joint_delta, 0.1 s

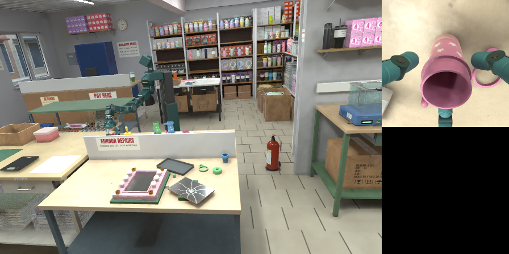R joints -40 66 47 11 -74 165, 564 432 103, -1 0 -100, -56 -83 0, 67, tips 0 -43 152, 36 21 152, -36 21 152. Torso joints 587. Base. Camera 699 2450 827, -37 -86 -35, -90 42 -9

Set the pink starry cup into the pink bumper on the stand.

R500489494501517496491t500505500i496498500m504498500 B500500500
